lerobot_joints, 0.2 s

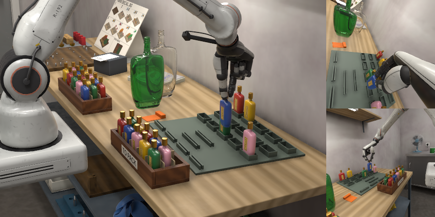R joints 8 25 99 37 45 -97, 693 35 192, 3 0 -100, 73 68 2, 5, tips 21 52 176, 34 79 178, 8 79 177, -15 61 80, -31 59 72. Torso joints 538. Base. Camera -211 -1328 742, 42 84 -35, 89 -45 0
{"j1.pos": 7.7, "j2.pos": 25.3, "j3.pos": 99.2, "j4.pos": 36.7, "j5.pos": 45.3, "j6.pos": -97.2, "grip.pos": 4, "thumb_x.pos": 21.4, "thumb_y.pos": 52.0, "thumb_z.pos": 176.2, "index_x.pos": 33.6, "index_y.pos": 78.6, "index_z.pos": 177.6, "middle_x.pos": 8.5, "middle_y.pos": 78.8, "middle_z.pos": 177.3, "ring_x.pos": -14.7, "ring_y.pos": 61.0, "ring_z.pos": 79.5, "little_x.pos": -31.1, "little_y.pos": 59.2, "little_z.pos": 72.3, "t1.pos": 538.3, "forward.pos": 0.0, "left.pos": 0.0, "turn_left.pos": 0.0}

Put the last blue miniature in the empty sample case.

{"j1.pos": 5.9, "j2.pos": 18.0, "j3.pos": 109.0, "j4.pos": 38.9, "j5.pos": 43.3, "j6.pos": -97.9, "grip.pos": 0, "thumb_x.pos": 22.5, "thumb_y.pos": 61.7, "thumb_z.pos": 173.3, "index_x.pos": 32.6, "index_y.pos": 74.0, "index_z.pos": 175.9, "middle_x.pos": 8.2, "middle_y.pos": 73.4, "middle_z.pos": 174.8, "ring_x.pos": -15.0, "ring_y.pos": 61.5, "ring_z.pos": 79.1, "little_x.pos": -30.3, "little_y.pos": 58.8, "little_z.pos": 72.2, "t1.pos": 538.3, "forward.pos": 0.1, "left.pos": 0.1, "turn_left.pos": 0.0}
